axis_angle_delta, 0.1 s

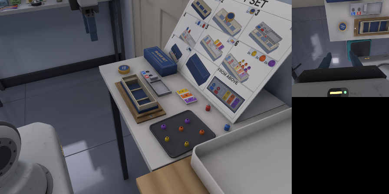R 359 326 156, -1 -1 -100, -4 -100 1, 58. Camera 225 -323 417, 34 69 -64, 89 -46 -2

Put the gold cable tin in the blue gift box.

position: 4.3 -1.3 -3.4; rotation: 0.51 -0.48 -0.71 0.7
